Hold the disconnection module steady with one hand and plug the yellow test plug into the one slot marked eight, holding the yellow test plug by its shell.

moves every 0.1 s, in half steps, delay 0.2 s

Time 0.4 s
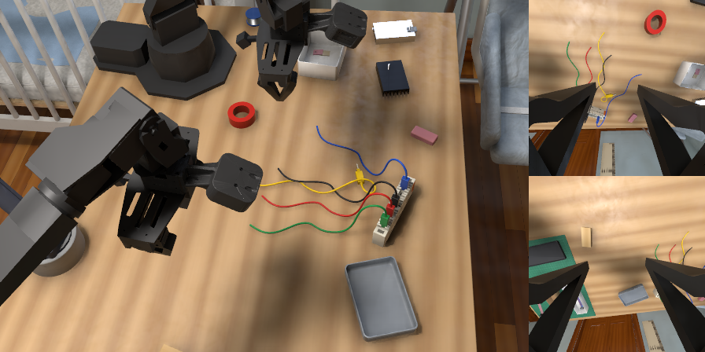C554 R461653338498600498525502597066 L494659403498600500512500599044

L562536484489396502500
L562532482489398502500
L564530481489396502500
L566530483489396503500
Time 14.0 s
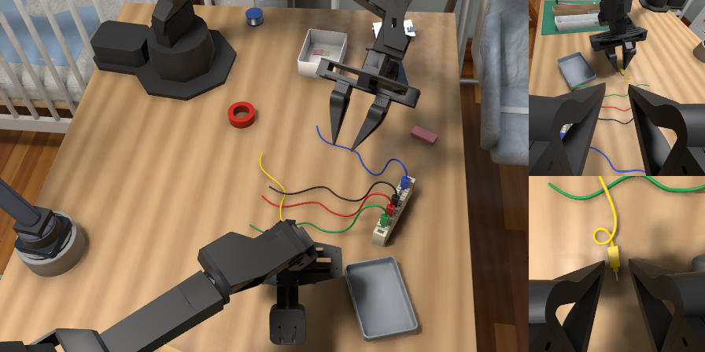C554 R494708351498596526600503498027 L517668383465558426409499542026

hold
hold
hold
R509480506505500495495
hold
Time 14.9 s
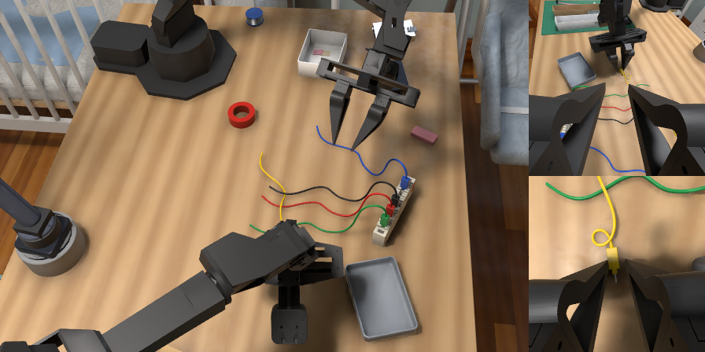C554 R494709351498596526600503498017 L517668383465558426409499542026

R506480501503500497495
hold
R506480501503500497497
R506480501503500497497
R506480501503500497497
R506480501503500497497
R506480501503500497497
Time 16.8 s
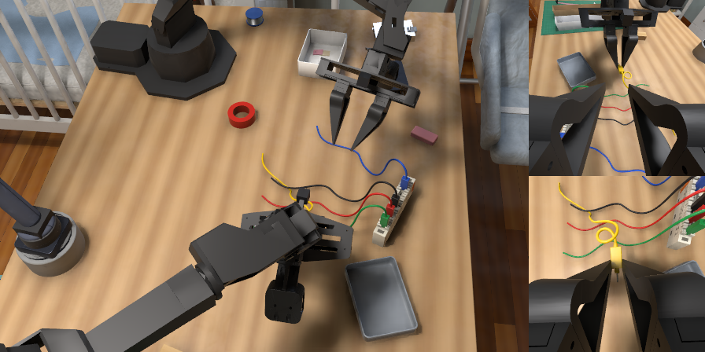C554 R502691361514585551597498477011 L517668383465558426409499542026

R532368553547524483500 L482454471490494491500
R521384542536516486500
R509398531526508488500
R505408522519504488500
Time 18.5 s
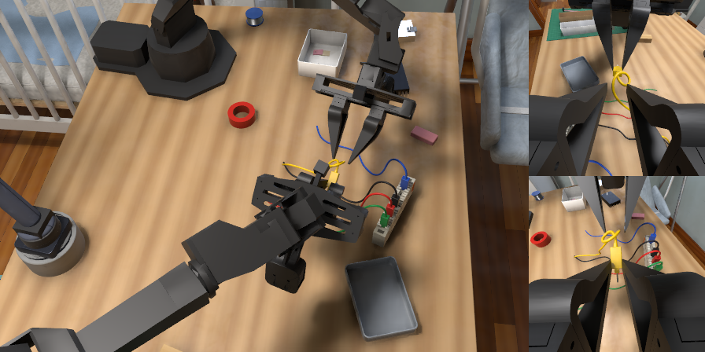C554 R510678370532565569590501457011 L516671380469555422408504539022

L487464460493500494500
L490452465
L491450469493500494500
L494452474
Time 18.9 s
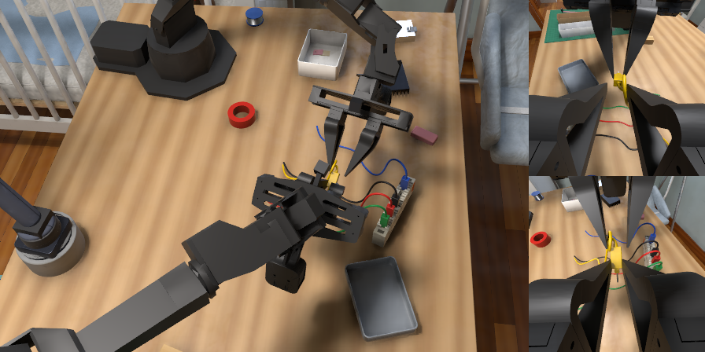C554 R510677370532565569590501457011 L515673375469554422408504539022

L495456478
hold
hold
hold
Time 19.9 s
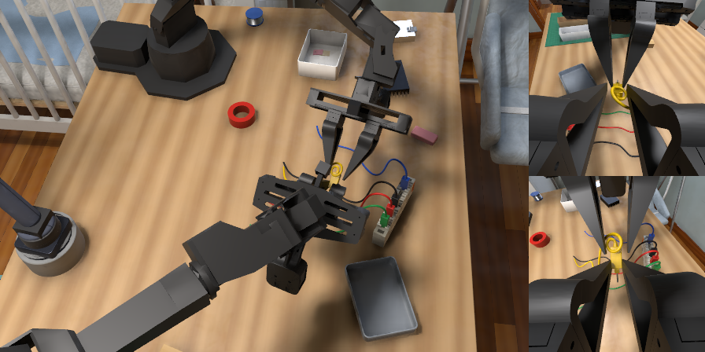C554 R511677370532565569590501457011 L514671372469554422408504539022

hold
hold
hold
hold
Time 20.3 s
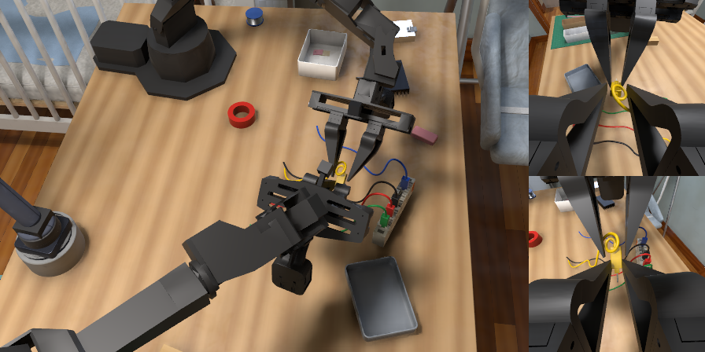C554 R513676369536564568590495456011 L516671372472555421408510539022

hold
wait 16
L500470492494500492478
hold
hold
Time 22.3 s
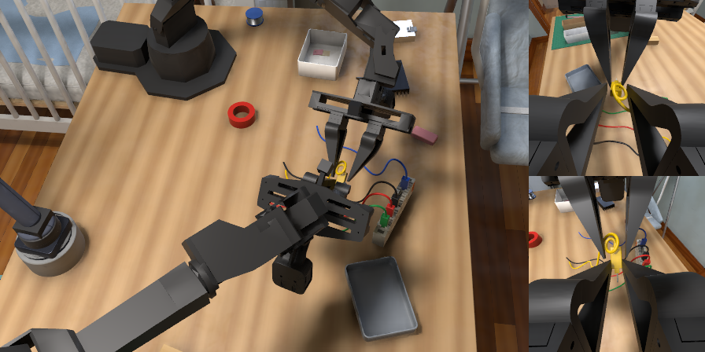C554 R513676369537564568590495456011 L516671372472555421409510539022

hold
hold
hold
hold
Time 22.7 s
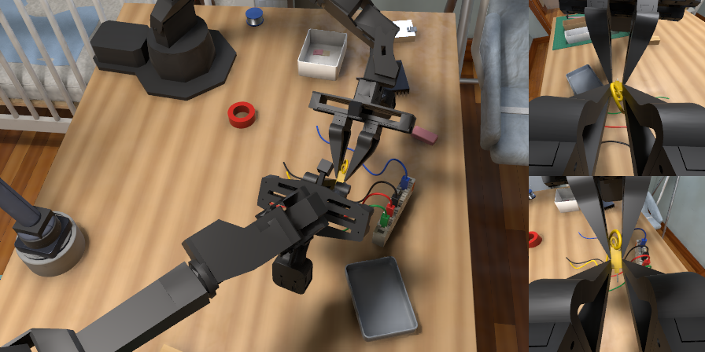C554 R513676369537564568590494456011 L516671372473555421409511539011

hold
hold
hold
hold
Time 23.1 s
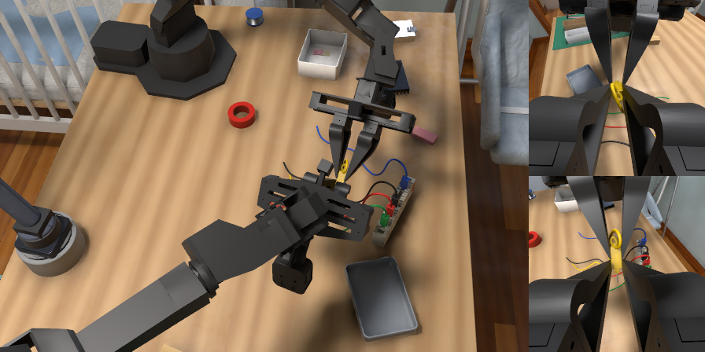C554 R513676369537564568590494456011 L516671372473555421409511539011

hold
R500446508508498492525 L499470494
R500450508 L501470494495500495500
R501450506506500491500
R502448500
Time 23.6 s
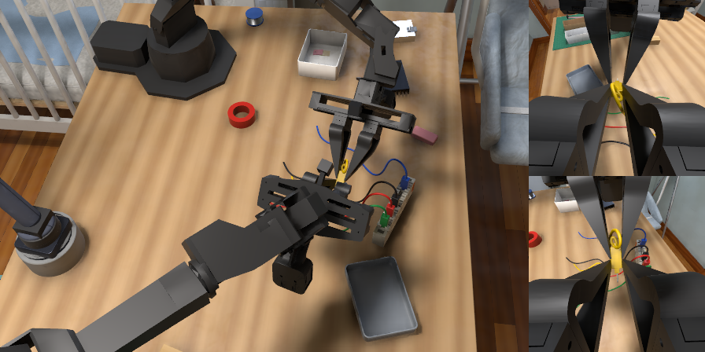C554 R513676370537564568590494456017 L516671372473555421409511539011

R493434480
R485418459504500491500
R488406448498488475500
R499410446490476456500
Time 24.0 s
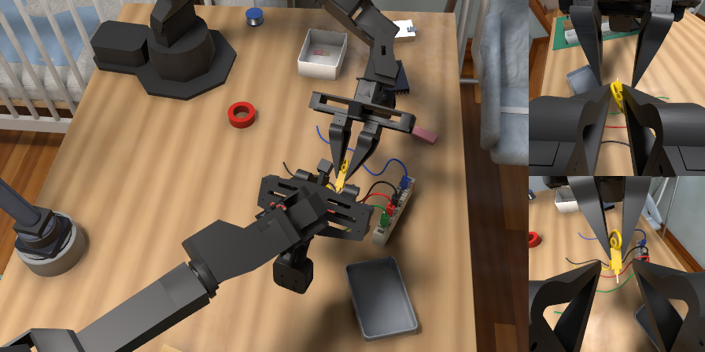C554 R513676369537564568590494457036 L516671372473555421409511539011

R513444454480458439500
R518476467470446429500 L503472497497502495500
R522486477466440422500 L515474506506508491500
R526484479465438417500 L529476517517516488500
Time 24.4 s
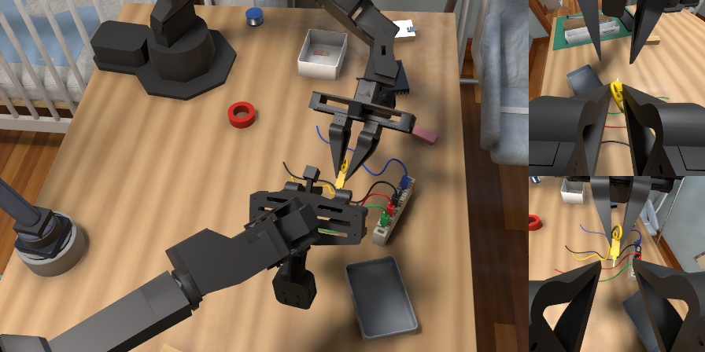C554 R511672363538563568593476470036 L516671372473555421409511539011

R527488482463438417500 L539482526527522484500
R529492480461438416500 L544488531531522481500
R531500481459440416500 L544488529534522477500
R529506482458440418500 L539488524536520478500
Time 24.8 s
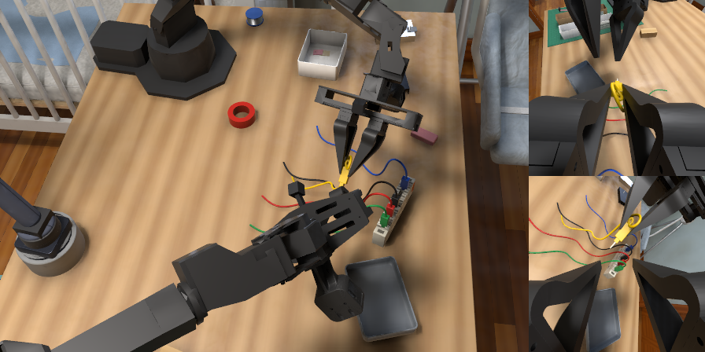C554 R513674360540561569576436513036 L518671373470562428412511546011

R529506484456440417500 L538488520539518476500
R528504486456442417500 L537488515539514475500
R530498489455442415500 L537488509540510473500
R532492493455444415500 L540490506538506470500
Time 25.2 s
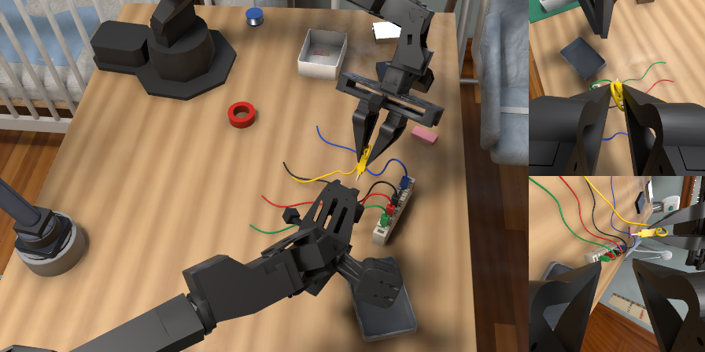C554 R517677358542559569529419552036 L524672378469578445419508558011

R532494493453444414500 L543492502538504470500
R532494495453444414500 L544494498539500468500
R532490495451444414500 L545496494539496468500
R532492495452446416500 L543498492537494466500
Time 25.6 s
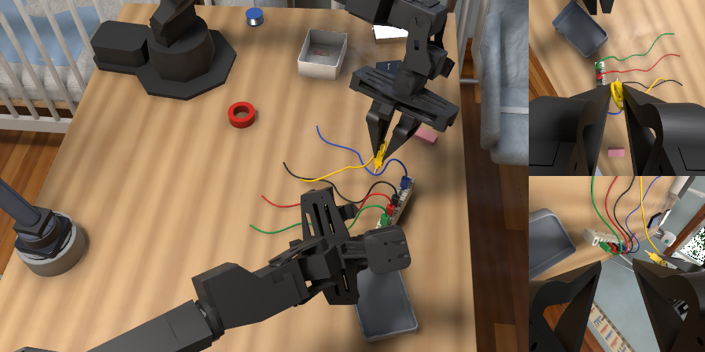C554 R520681357545558568472437573036 L530673381479592466422505562011

R528496503457452424500 L542500490532492469500
R522502511464460436500 L540502489526492471500
R519508515480474456500 L537504492516492477500
R514508520 L534506496
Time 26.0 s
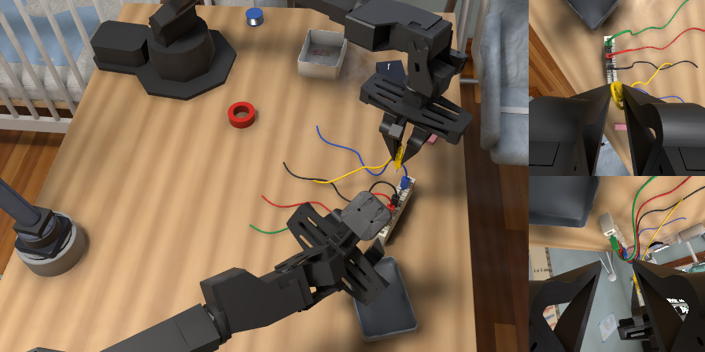C554 R523685357548557567429481568036 L537676381494599487421503561011

R511502521 L526502496
R510492519 L518494494
R506480518504500493500 L514488495
hold
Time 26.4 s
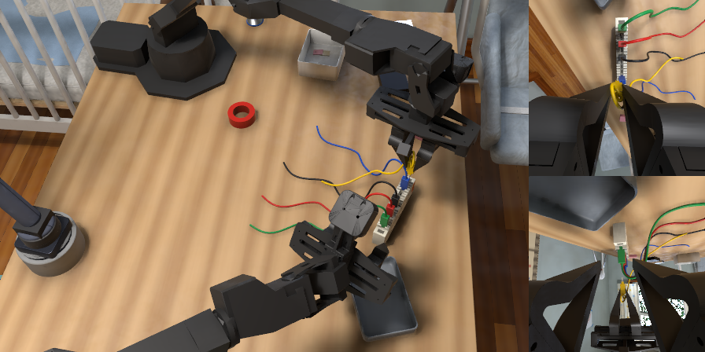C554 R525692358550556566420500560036 L541680380501600495419504559011

R505466514
hold
hold
hold
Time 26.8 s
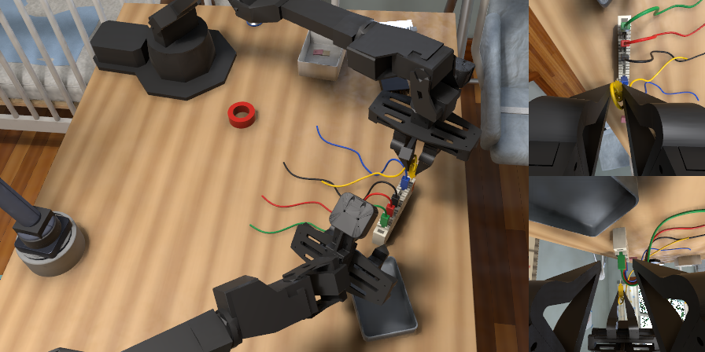C554 R525694358550556566420500560036 L542681380502600495419504559011

R511474521505498495500 L504488501497500497500
R517484533505498497500 L501496502499502498500
R521494540 L499504504
R520496544 L499502504499504498500
R518496544 L500496502
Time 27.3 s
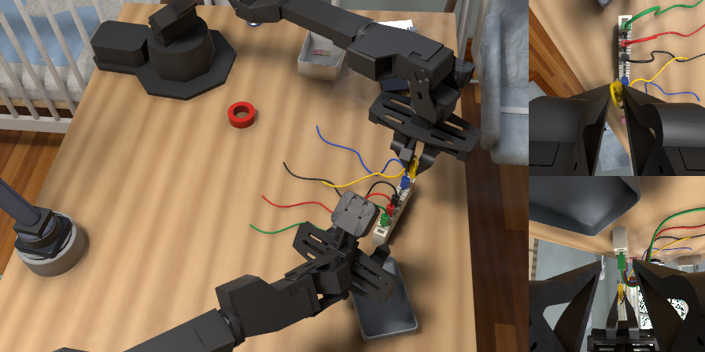C554 R526695359550556566420500560036 L542682380501600496419504559011

R515496541503498495500 L502486500497504495500
R512492534 L502478499
R509486529
R507478522505500495500 L502472499
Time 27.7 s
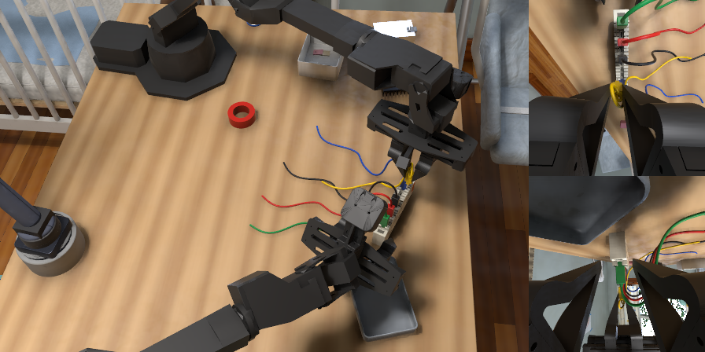C554 R529700364549557566420499560036 L541687381500600497420502560011

hold
R503466515
L503468497495502495500
hold
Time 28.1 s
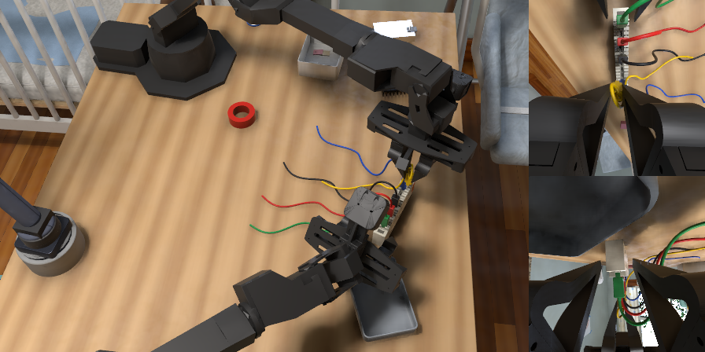C554 R530703366549557566420499560036 L541687381500600497420502561011

hold
R501464513505498495464 L503466497
L503464495
hold
hold
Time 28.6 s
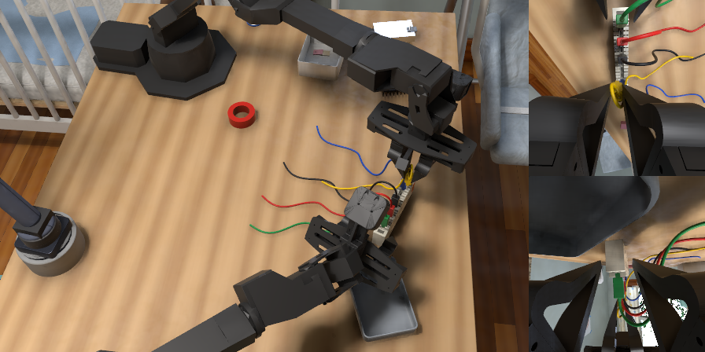C554 R530703367549557566420499560032 L541687381500600497421502561011

R503462511504500493500
hold
hold
L505470495
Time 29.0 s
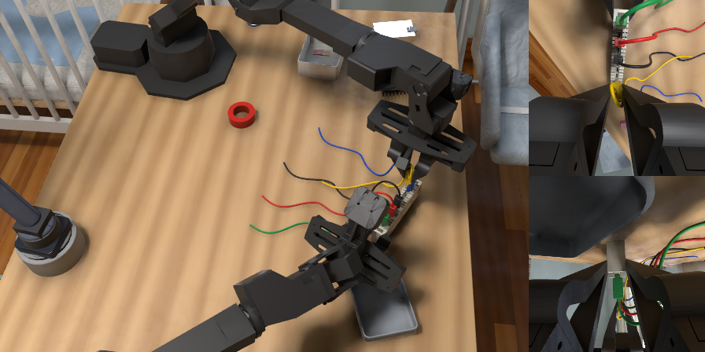C554 R530703367548557566420498560019 L541687381500600497421501561011

L506476493493502494500
L508484494494502492500
L508486494
L505484497
L505478497
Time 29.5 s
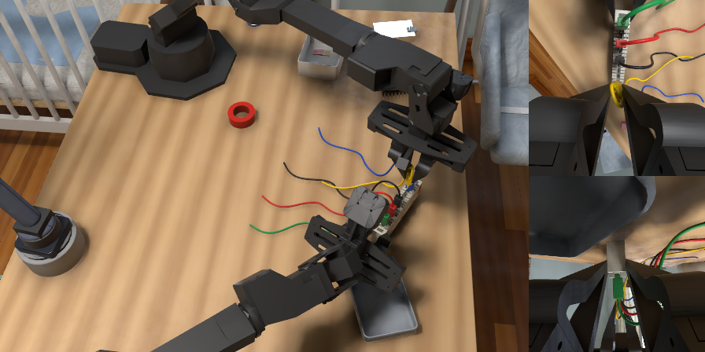C554 R530703367549557566420499560019 L542687380500600497421502561011

hold
hold
L502480499495500495500
L502488500497498495500
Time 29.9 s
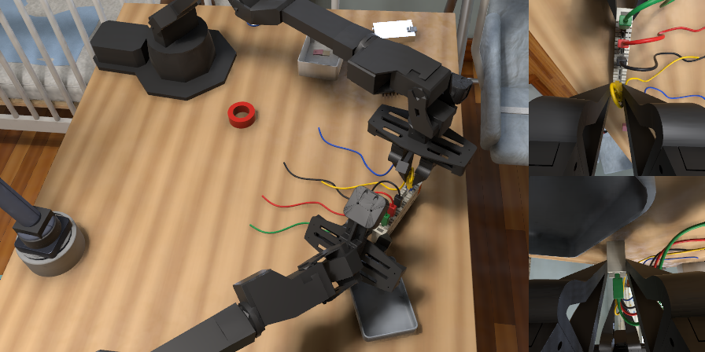C554 R530703367549557566420499560019 L542689380501600496421503561011

L502486500
L504478499
hold
hold
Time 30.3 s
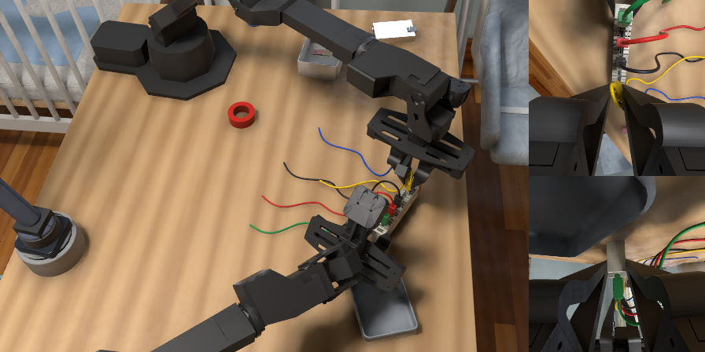C554 R530703367549557566420499560019 L542691381501600497421502561011

hold
hold
L504472499
L502474499497496495500
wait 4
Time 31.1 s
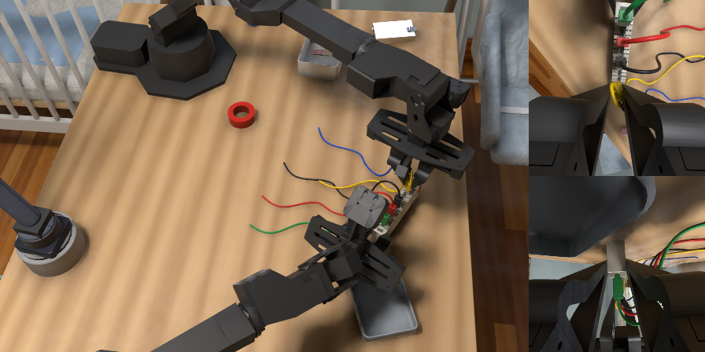C554 R530703367549557566420499560019 L542691381501600497420502560011

hold
L500470498
L500470500497500497500
hold
hold
L502468499
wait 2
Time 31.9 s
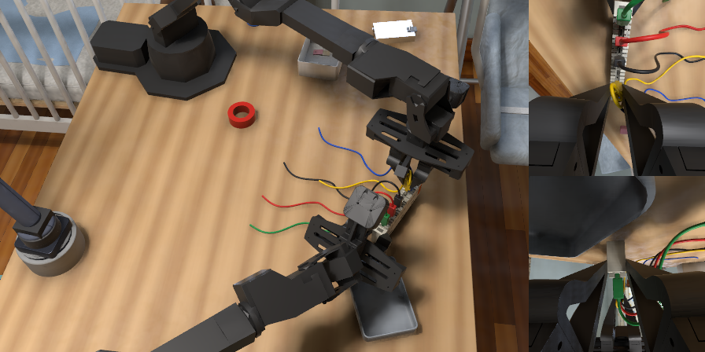C554 R530703367549557566420499560019 L541692381500600498420501560011

L502480499497500497500
L502492499498500500500
L502496499500500500500
L502500500
L502498499
L504498499500500500500
L502500499
L502500500
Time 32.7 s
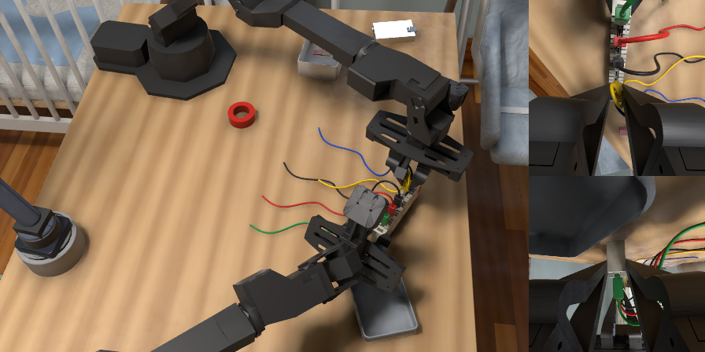C554 R530703367549557566420499560019 L541693381499600499420500560011

L500500498500500500500
L500502500
hold
hold
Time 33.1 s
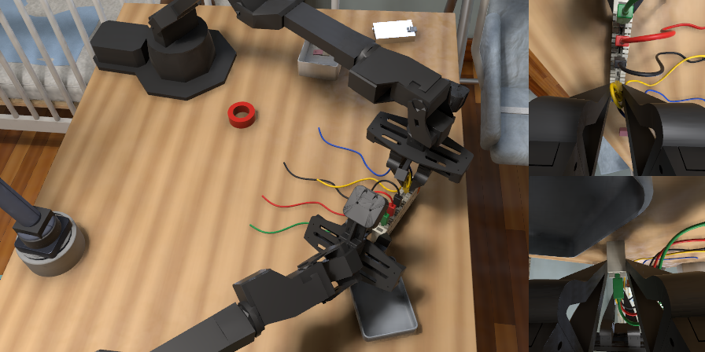C554 R530703367549557566420499560019 L541694381499600499420500560011

hold
hold
L496512501
L493526504
L490534506504500501500
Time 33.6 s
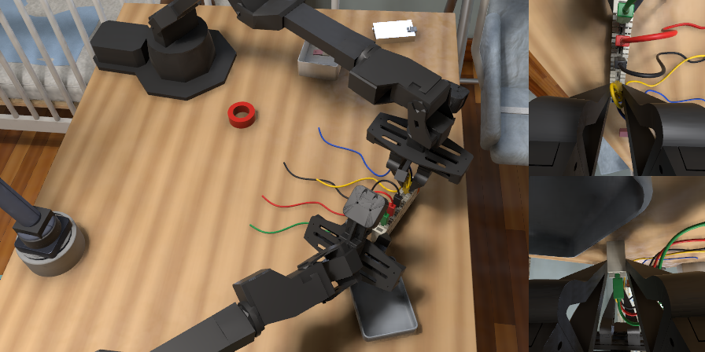C554 R530703367549557566420499560019 L541694381499600499420499560011

L488540507508500502500
L488542507507500506500
L490540508502500509500
L491540510499500512500
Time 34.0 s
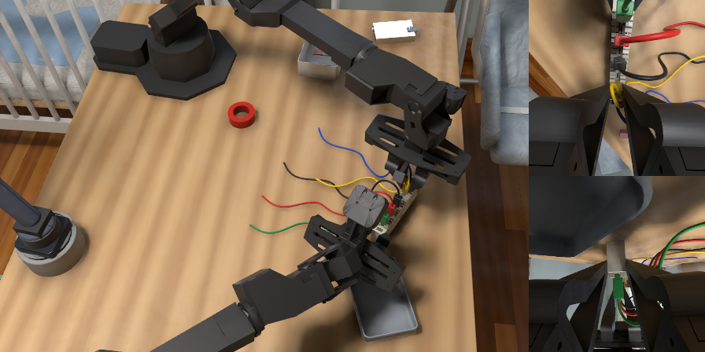C554 R530703367549557566420499560019 L541695382501600499420501560011

L491540510497500514500
L491540510502500511500
L490534508505500505500
L496512501504500501500
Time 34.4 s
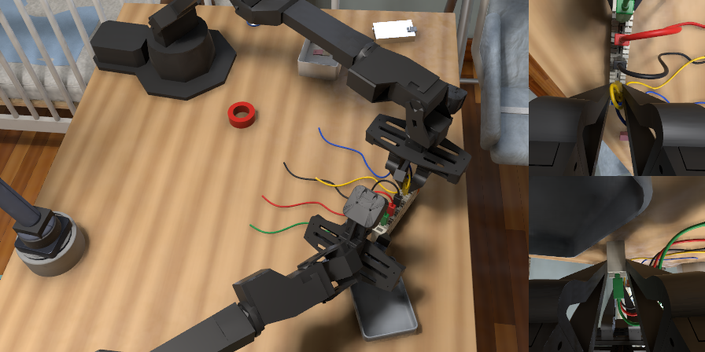C554 R530703367549557566420499560019 L541696382499600497420501560011

L501488496501500496500
L504472493498500493500
L507460489494500492500
L509458490
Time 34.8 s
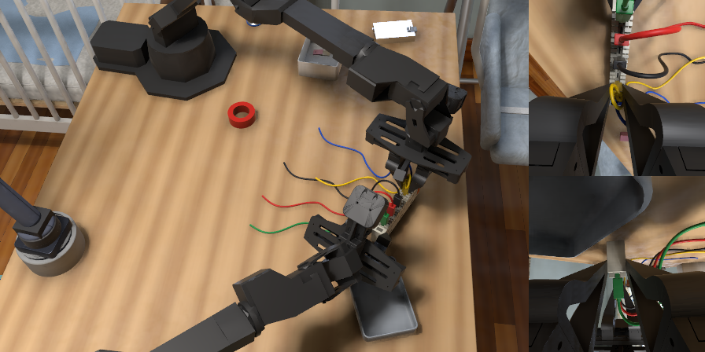C554 R530703367549557566420499560019 L541696382499600496420502560011

L509460490
L506474493495500495500
L501488496499500498500
hold
L501486496
L501484496
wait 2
L503484495
R505462505505500495519 L503482495497500497516
R507460506
R507458506 L506480493495500495500
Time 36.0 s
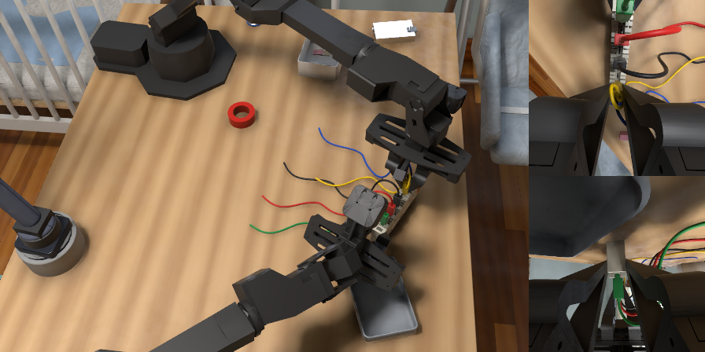C554 R530703367549557566420499560019 L541695382499600497420501560011

hold
L508462494
L507432496495500495500
R505450495506502493500 L509406498494498492500
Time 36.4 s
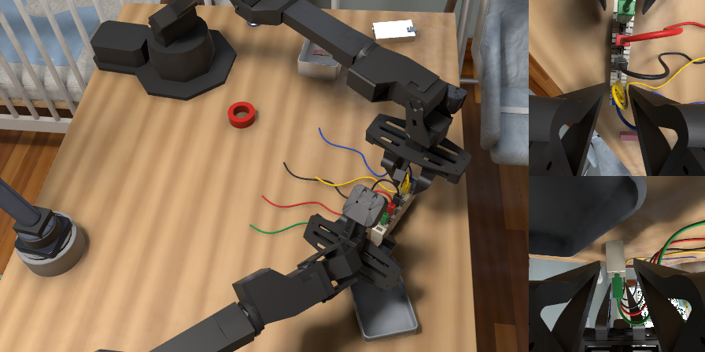C554 R529703367548557566420499559038 L541695382500600497420502560027

R499434479 L512394503494498492500
R490416467504502491500 L502396517
R485388461507504489500 L487398536494498492500
R472380464 L469406560
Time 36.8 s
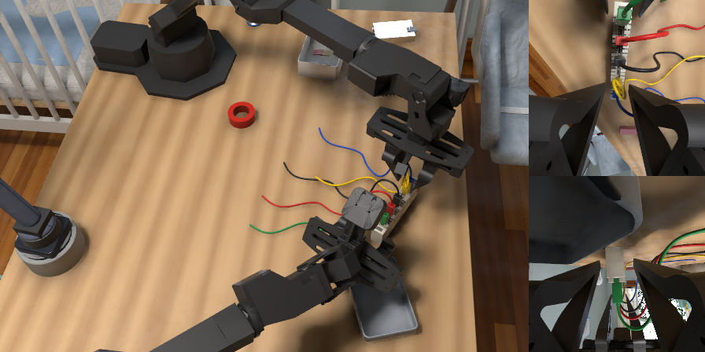C554 R529704367548558566420498559038 L541692382499600497420501560027

R450384478509502490500 L449416582495500495500
R427392486 L450430578
R411396493 L466444556
R418406501 L485458529
